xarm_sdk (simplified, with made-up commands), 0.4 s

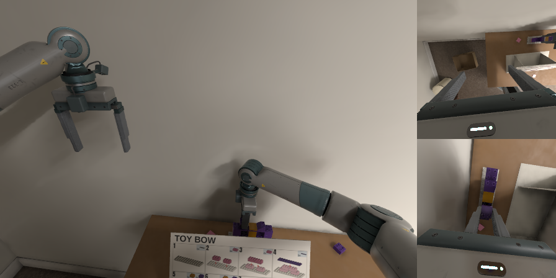R 650 -134 889, -1 0 -100, -100 7 1, 30. L 599 314 1278, 0 0 -100, 0 -100 0, 128. Base. Camera 148 3 1569, 86 1 -50, 2 -100 0
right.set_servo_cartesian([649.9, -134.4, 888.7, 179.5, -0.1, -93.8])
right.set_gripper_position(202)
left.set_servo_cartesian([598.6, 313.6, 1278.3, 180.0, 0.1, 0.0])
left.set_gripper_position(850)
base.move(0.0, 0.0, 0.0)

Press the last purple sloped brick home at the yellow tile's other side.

right.set_servo_cartesian([650.7, -133.6, 882.3, 179.7, 0.1, -93.8])
right.set_gripper_position(139)
left.set_servo_cartesian([598.6, 313.1, 1278.4, 180.0, 0.2, 0.0])
base.move(-0.2, -0.2, 0.0)
